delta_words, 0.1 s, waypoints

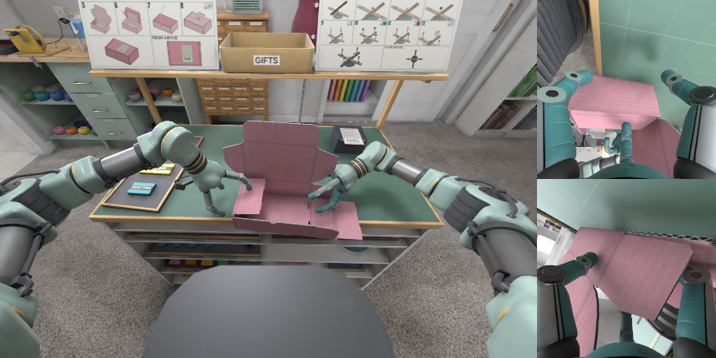R 138 494 400, -85 41 -34, 38 0 -93, 87, tips 0 -53 146, 40 31 147, -45 26 146. L -121 484 395, 40 91 9, -59 18 79, 109, tips 0 61 147, 52 -30 147, -58 -33 144. Base. Head 0 46. Camera 545, 0 72 69, 100 0 0

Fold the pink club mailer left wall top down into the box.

R down 20 tipaway 2 ccw 1 tipleft 1 open 26t500503501i554495485m500500500 L right 4 down 2 away 1 cw 2 open 1t500499499i501500500m500499500 B500500500
